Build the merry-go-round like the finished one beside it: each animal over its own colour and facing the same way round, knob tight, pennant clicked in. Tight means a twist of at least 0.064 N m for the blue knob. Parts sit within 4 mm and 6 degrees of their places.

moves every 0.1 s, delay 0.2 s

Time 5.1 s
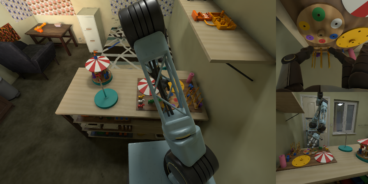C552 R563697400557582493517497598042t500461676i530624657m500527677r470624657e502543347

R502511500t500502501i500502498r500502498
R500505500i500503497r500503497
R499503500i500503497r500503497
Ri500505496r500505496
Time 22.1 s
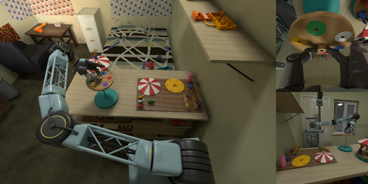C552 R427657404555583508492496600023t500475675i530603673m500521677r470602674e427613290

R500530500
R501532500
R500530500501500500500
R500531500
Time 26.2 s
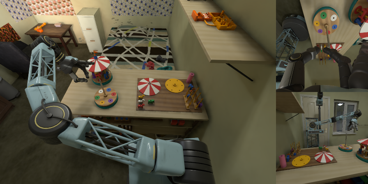C552 R414645392547588500510494599014t500480675i530624658m500517677r470622659e429595288

R562502489501507505500i500501499e500488474
R564507490502508504500i500502498e501489478
R565510491502508504500e501491483
R566510492502508505500e502491489
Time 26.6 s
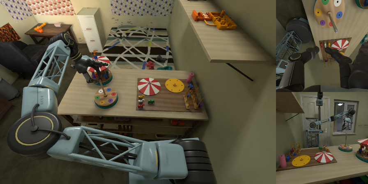C552 R439645388539592497521494598017t500479676i530623659m500519678r470622659e430588276

R565510494502508505500i500503497e503491495
R565510496503508504500e503492501
R566510498503508504500e503492507
R566510499503508504500e504491513
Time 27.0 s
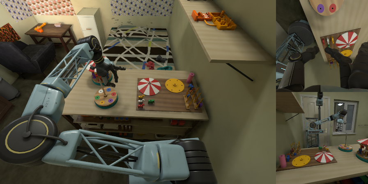C552 R466650385531595495533494594017t500479676i530622659m500519678r470622659e432583273

R566510501503508504500e506491519
R565510502504508504500e508490525
R566510503504508504500e509489529
R566509504504507504500e511489535
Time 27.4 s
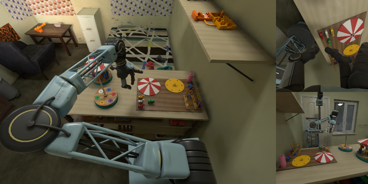C552 R494654385523597496545493589017t500479676i530622659m500519678r470622659e434578281

R566510506504507504500e514489541
R565510508504508504500e518489546
R565510509504508504500e521489549
R564509510504508504500e525489551
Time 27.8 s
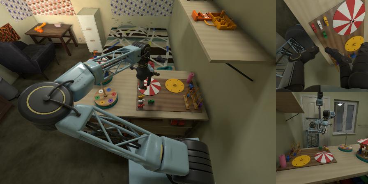C552 R521659388515599499555493583017t500479676i530622659m500519678r470622659e441572299

R563509511504508503500e529490552
R561509512504507503500e532492552
R560509513504506502500e534494551
R560510513504505502500e538496551
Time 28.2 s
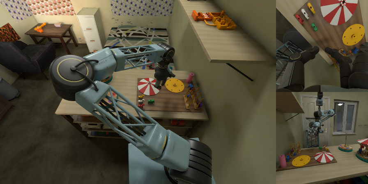C552 R548663393509600502565492576017t500479676i530622659m500519678r470622659e453567322

R560509514503504501500e541498549
R560509514502504501500e543500548
R559509513e544502545
R559509513502501500500e545505542
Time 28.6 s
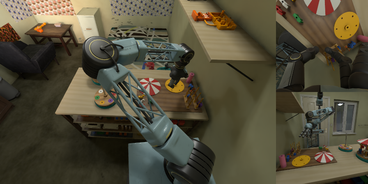C552 R573667399506600505570492571017t500479676i530622659m500519678r470622659e471566344

R556509512e544507538
R552509512e541507533
R542510510e533508526
R531513507
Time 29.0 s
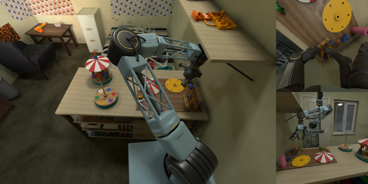C552 R597671404505600506570492570017t500479676i530622659m500519678r470622659e490569361

R519512504
R509509502
R502506501
R499504500
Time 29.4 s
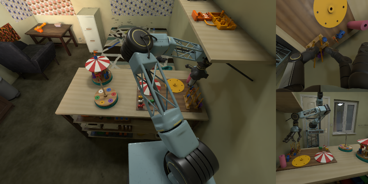C552 R606676406505600506570492571017t500479676i530622659m500519678r470622659e498571367

hold
hold
R500501500
R499508501
R499516502e498511505
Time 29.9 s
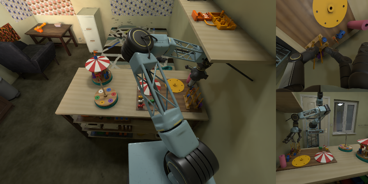C552 R606677407506600507570491570017t500479676i530622659m500519678r470622659e498572367

R499519502
R499518501499500500500t500502500i500502498m500499500r500503498
R500513500t500505500m500495500
R500509500
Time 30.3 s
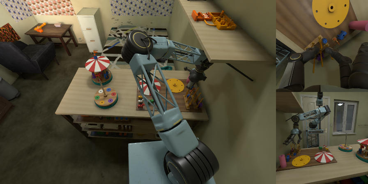C552 R606684407506600506570491570017t500479676i530622659m500519678r470622659e499576369

Rt500505500m500495500
Rt500505500m500495500
Rt500505500m500495500
R500499500t500501500m500499500
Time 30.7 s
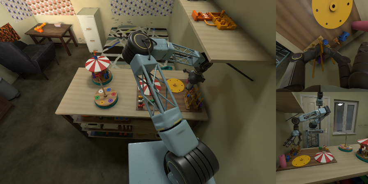C552 R606687407506600506570492571007t500484676i530621660m500514678r470624657e499577370

R500494499t500503498i500502498m500494497r500498502
R499488499t500506497i500498501m500489495r500493506e495496496
R494483500t500508496i500494505m500487494r500493506e491494493
R485481501i500493505r500492506e485491488
